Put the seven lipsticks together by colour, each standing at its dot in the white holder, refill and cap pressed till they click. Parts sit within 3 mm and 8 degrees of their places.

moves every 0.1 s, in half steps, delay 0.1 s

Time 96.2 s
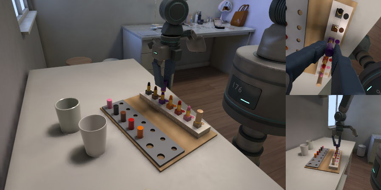C530 R523579406500600500580500559018e568430414

R503522500500500500500
R503522500
R501524499
R501524499
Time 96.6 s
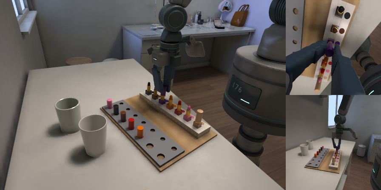C530 R523584406500600500580500559018e564434413

R503524500
R503522500
R503524500
R503530500
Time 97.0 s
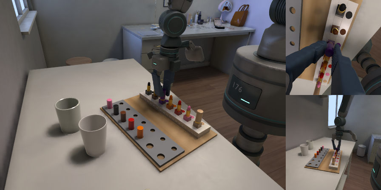C530 R523587406499600499580501559018e561436413

R503536500
R503538500
R503540500
R503536500
R503514500
